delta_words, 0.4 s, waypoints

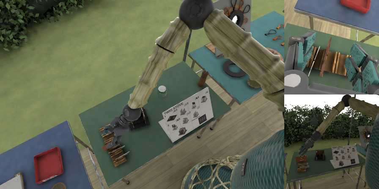R -239 878 276, -61 73 -32, -47 -1 88, 70. Base. Camera 1042, -6 85 53, 100 7 0

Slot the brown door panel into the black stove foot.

R left 8 down 40 near 5 tipaway 0 close 45
